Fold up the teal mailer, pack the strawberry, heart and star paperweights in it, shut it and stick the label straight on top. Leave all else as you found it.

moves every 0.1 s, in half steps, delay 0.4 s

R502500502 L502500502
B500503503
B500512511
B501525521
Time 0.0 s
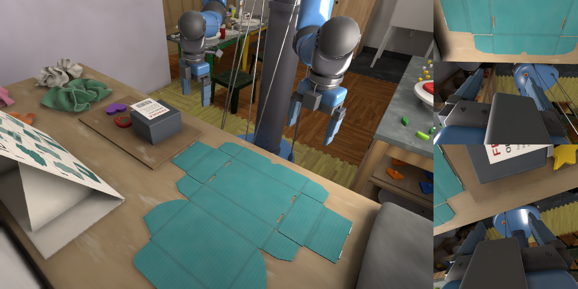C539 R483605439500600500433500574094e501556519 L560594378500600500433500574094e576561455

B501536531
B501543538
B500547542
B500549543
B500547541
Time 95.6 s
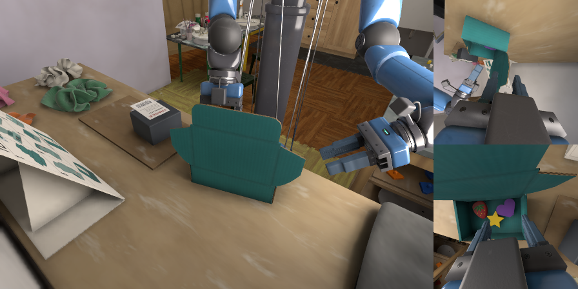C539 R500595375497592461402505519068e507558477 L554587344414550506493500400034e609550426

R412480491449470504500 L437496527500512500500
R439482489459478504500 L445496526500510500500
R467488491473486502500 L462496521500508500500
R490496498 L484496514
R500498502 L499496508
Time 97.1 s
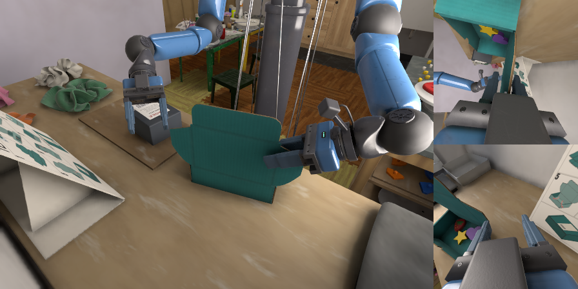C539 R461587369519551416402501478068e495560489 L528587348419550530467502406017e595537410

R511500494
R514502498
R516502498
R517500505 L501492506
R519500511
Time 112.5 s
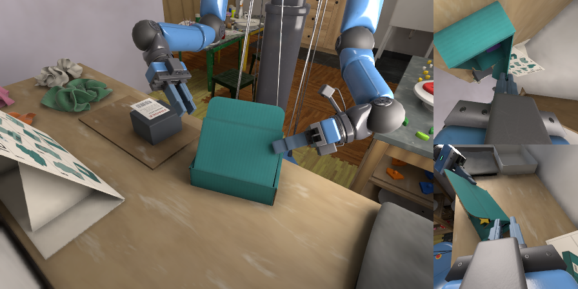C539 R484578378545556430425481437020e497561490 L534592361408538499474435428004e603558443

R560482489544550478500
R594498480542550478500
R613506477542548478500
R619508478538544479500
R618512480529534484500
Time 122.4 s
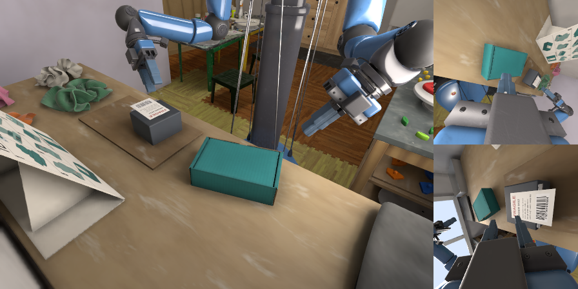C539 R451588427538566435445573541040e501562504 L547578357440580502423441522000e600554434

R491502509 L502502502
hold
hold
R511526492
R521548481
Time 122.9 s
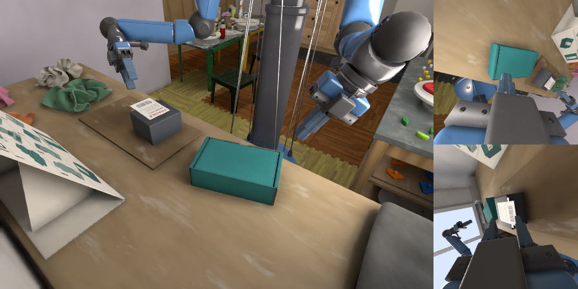C539 R432592439541551424462585537040e488561503 L545580357453588505416453526000e596552431

R529548470
R532538462
R531526466 L502500502
R526516478
R513502492
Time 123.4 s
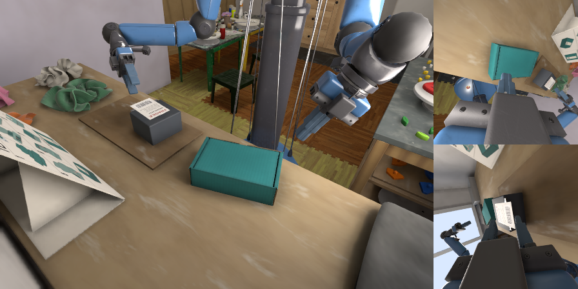C539 R434597437541551424462585537040e490561503 L545580357452588505416453526000e596552431

R500492502
R497492506
hold
hold
hold
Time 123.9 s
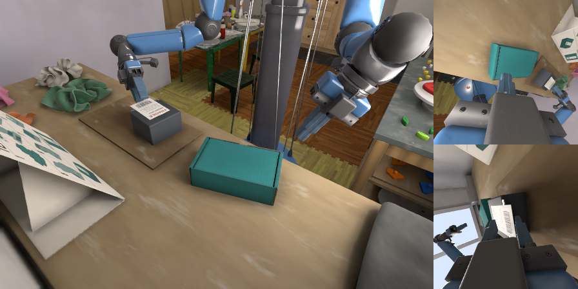C539 R441603429541552424462585537040e494562502 L545580357452588505416453526000e596552431

R500500502500500500460
hold
hold
hold
hold
hold
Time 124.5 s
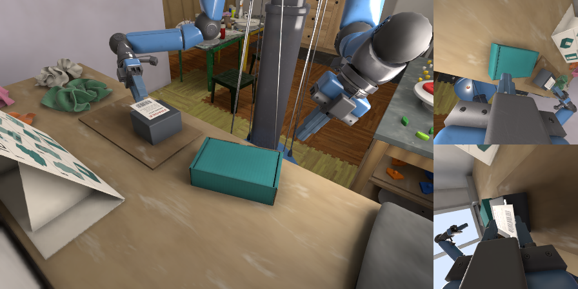C539 R441601430540552424462585537040e494562502 L545580357452588505416453526000e596552431

hold
hold
hold
hold
hold
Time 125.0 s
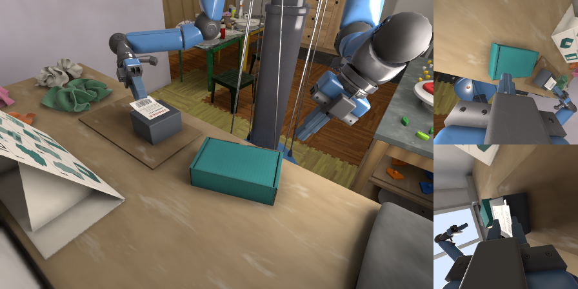C539 R441601430540552424462585537012e494562502 L545580357452588505416453526000e596552431

hold
R502494502 L502500502496506499500
R502484502 L502500502494512501500
R504474499 L500500502491520505500
R507466497 L502500502487524504500
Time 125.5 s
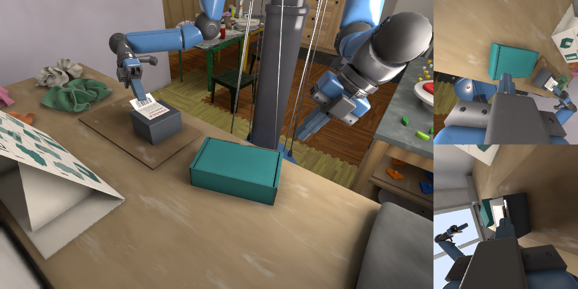C539 R441601429540551424462585537000e494562502 L545580357452588505416453526000e596552431

R509458495 L502500502485528504500
R513454494 L501500504483530505500
R513450492 L499500504483530505500
R509444493 L499500504485530506500
R507440495 L502500502485532506500
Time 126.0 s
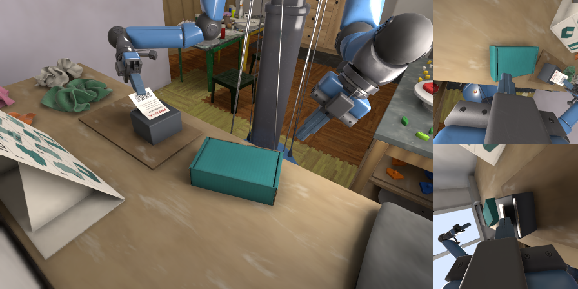C539 R442595429540552424462584537000e495562503 L545580357451587506423454543000e597551430

R509442495498502498500 L502500502483532505500
R522462487498508498500 L502500502483530505500
R540484474500518500500 L502500502485530506500
R566492455500530500500 L502498502485530506500
R586492440500538500500 L504500503483530505500
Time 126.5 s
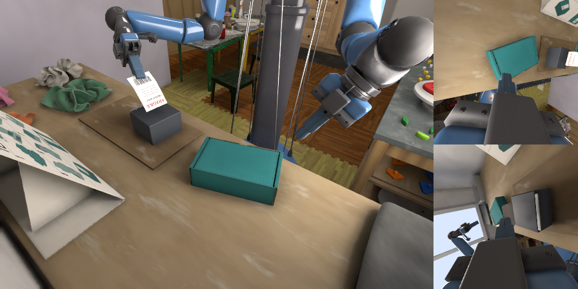C539 R445578426540551424462585538000e496562502 L545580357449585508445460573000e597551430

R593492437500540502500 L504500503483530503500
R592494439500540502500 L501500504485528504500
R586498442500538500500 L499500504487526504500
R579502447498534500500 L499500504487526504500
R575506449498532502500 L500500502487526504500
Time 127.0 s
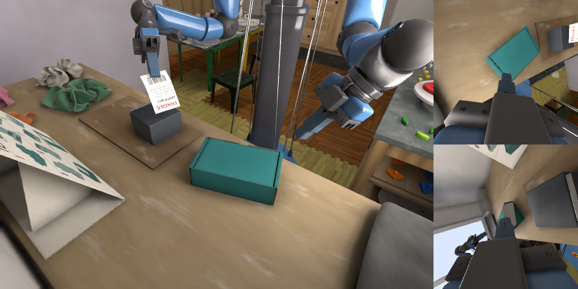C539 R463574412517553417474584548000e515562513 L545580356447584510471471591000e597551429

R577508447500532502500 L500500502487524504500
R580508443502532500500 L502500502487524504500
R584512440502534500500 L502500502485526506500
R587516436500538500500 L502500502485528506500
R589520435500538500500 L502500502485528504500
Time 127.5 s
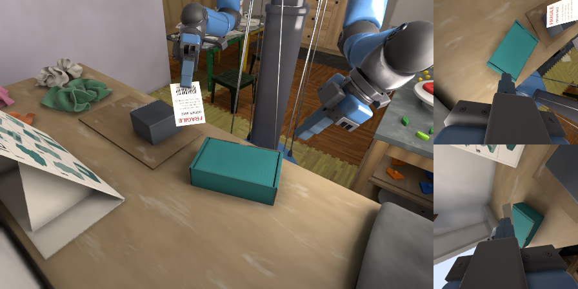C539 R485575396488553416491583555000e511561525 L545580357447584513496482598000e597550428

R589520437502538498500 L502500502487526504500
R575516449502532498500 L501502504489522504500
R556512462502524500500 L501500504491516503500
R531508483502512500500 L501500504496508501500
R510502498
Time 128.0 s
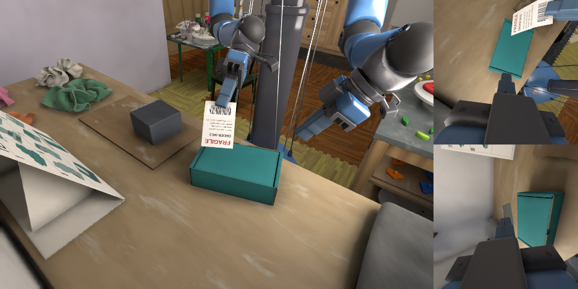C539 R506579380463554425508583556000e507563507 L545580356447583515520495598000e597550427

hold
L499498504
hold
hold
hold
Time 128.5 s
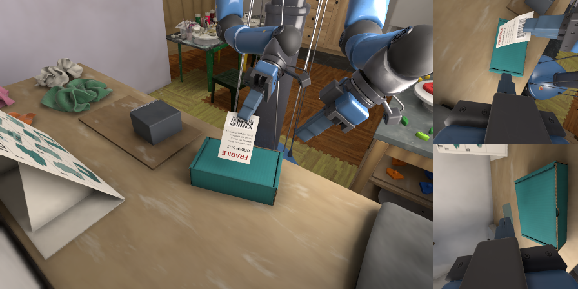C539 R516581373452555432516582555000e514561489 L545580357447583517529500596000e597549426

R502502502
R502502502 L501500504
hold
hold
R501522504500502500500 L488506502
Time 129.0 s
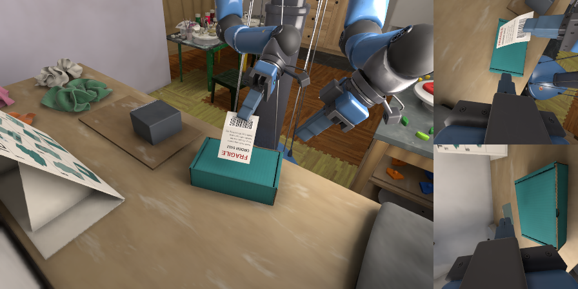C539 R516581373452556432516582555000e514561489 L545580356447583516529500596000e597549426

R503544505 L469514503
R503548505 L451522505
R501544504 L437528504
R501538506 L429530503498502500500
R502534510 L426532505
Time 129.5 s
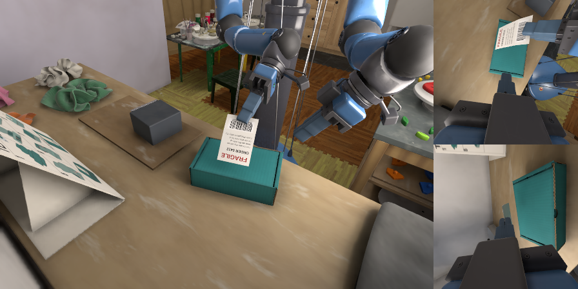C539 R516584373452556432517582555000e514561489 L543581356447583516529500596000e597549426

R506530515 L426532507
R507528517 L428534507
R507528517 L440542509500500502500
R505526517 L457550514
R505524517 L479546515
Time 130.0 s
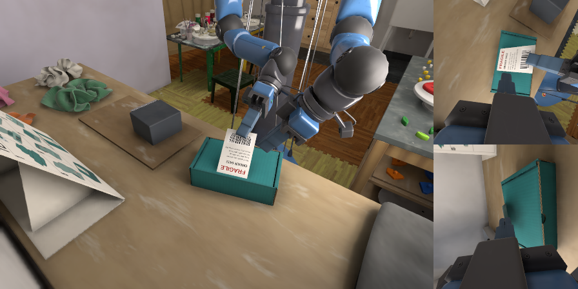C539 R516595374452556433517582555000e514561490 L525589357447583517531500595000e589546424

R506522515 L496536516
R505514509 L504532513
L504528511
L503524509
L503518507
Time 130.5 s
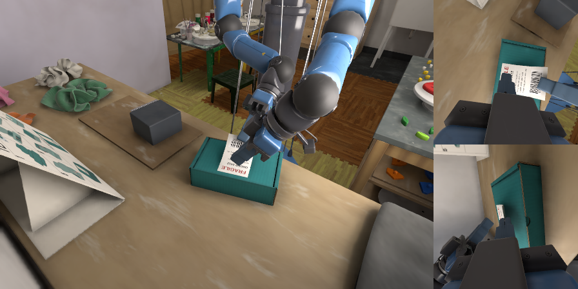C539 R518602378452556432517582555000e513561493 L512601359447583517531500595000e582543422

L503508505
hold
hold
R499500504500500500516
hold
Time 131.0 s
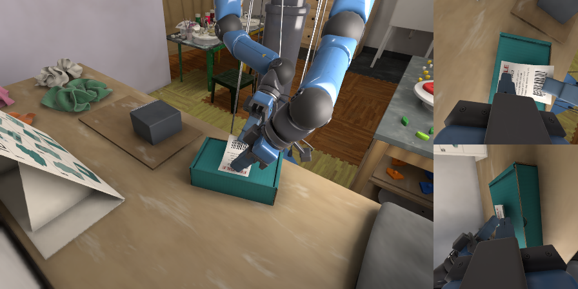C539 R518603378452556432517582555000e513561493 L512607360446583517531500595000e582544423

R501502504
hold
hold
hold
hold
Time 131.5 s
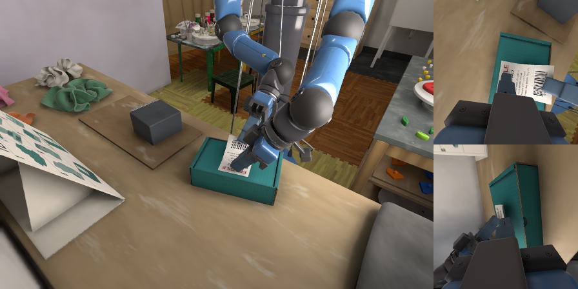C539 R518603378452555432517582555000e513561493 L512607360446583517531500595000e583544423

hold
R503496509
R507486521
R499476532
R480466537
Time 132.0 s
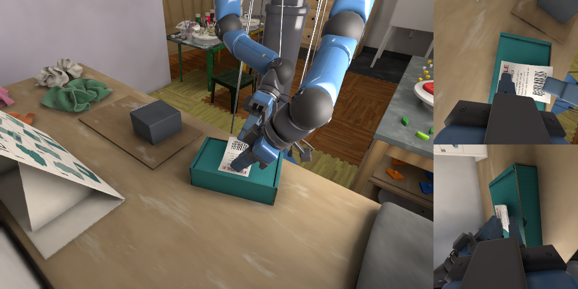C539 R518603379452556432517582555016e513561494 L512607360446583517531500595000e583544423

R451460539 L503498507
R422456537 L505488509
R415458529 L507482523
R427466525 L513488545
R455476519 L517504549
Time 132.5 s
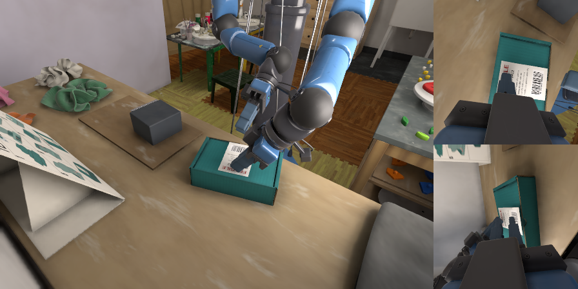C539 R515596386452556432517582555016e510562500 L513607360446583517531500595000e582544423

L511520534
R500500502 L505522517
hold
L501500506
L503488509
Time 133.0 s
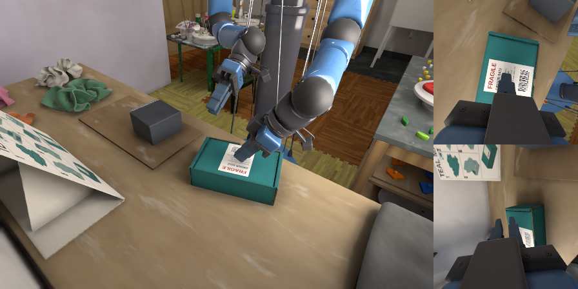C539 R497587392452556432517582555016e505562512 L515607368447583517530501595000e586550432

L507484523
L515490545
L516504551
L511518534
L506520515
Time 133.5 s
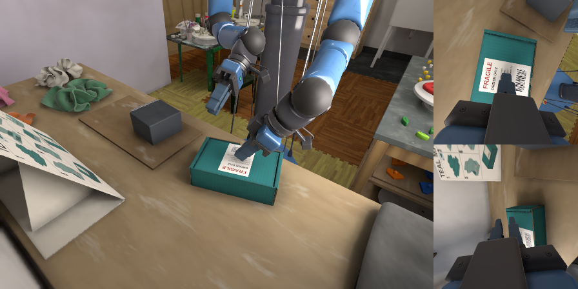C539 R497587392452556432517582555016e505563512 L516606370446583517530500595000e587551433

R500502502 L501512506
hold
hold
R502502502500500500540 L511482496500500500540
R502502502500500500540 L526458490500500500540
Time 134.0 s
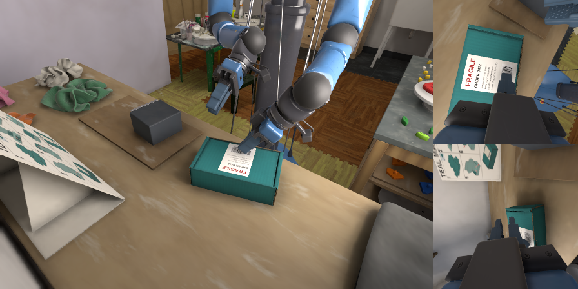C539 R497587392452556432517582555016e505562512 L518608378446583517530500595000e591555441

R502502502500500500540 L547438483500500500540
R504502503500500500540 L566428480500500500540
R504500503500500500540 L580428478500500500540
R502500502500500500540 L586438481500500500540
R501502504500500500529 L573452485500502500540
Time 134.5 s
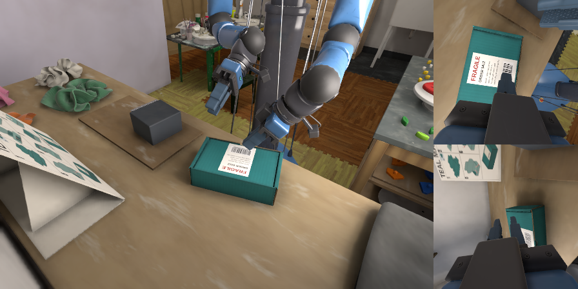C539 R497587392452556432517582555029e505563512 L522602376446583517530500595006e592555441

R501502504 L554466488500502498538
L527482494
L508494499500500500500
hold
hold
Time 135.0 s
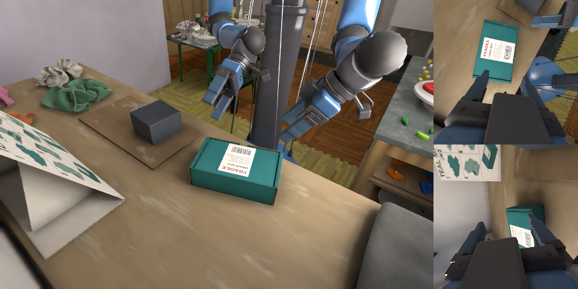C539 R497587392452556432517582555094e505562512 L543584370447583517531501595085e598555438

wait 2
R494490513
R484478526
R474466540
R468458548
R473462542
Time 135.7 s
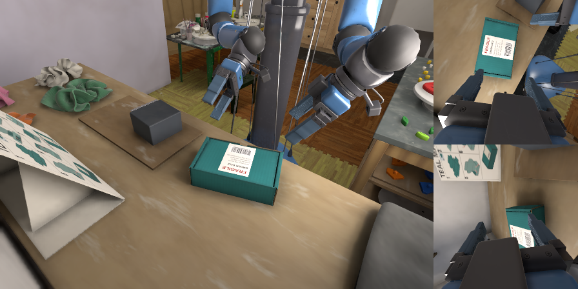C539 R497587392452556432517582555094e505562512 L544583369447583517531500595094e599555437

R481472531
R491486519
hold
hold
hold
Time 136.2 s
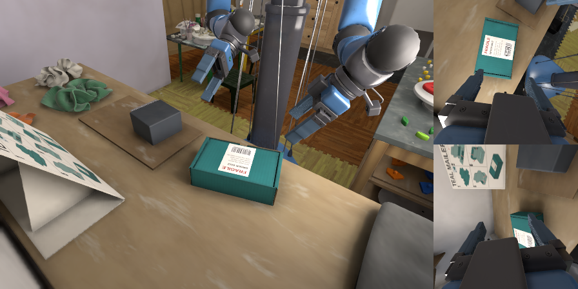C539 R489576403452556432517582555094e503561523 L544583370447583517531501595094e599555437

R502502502
hold
hold
hold
hold
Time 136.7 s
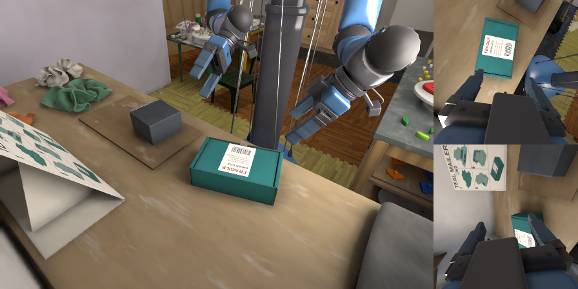C539 R489576403452556432517582555094e503561523 L544583369447583517531500595094e599555437

hold
hold
hold
hold
hold
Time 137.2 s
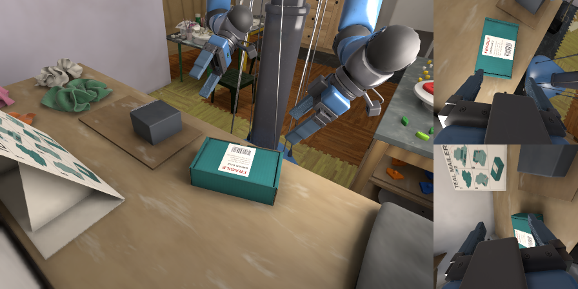C539 R489576403452556432517582555094e503561523 L544583369447583517531500595094e599555437

done
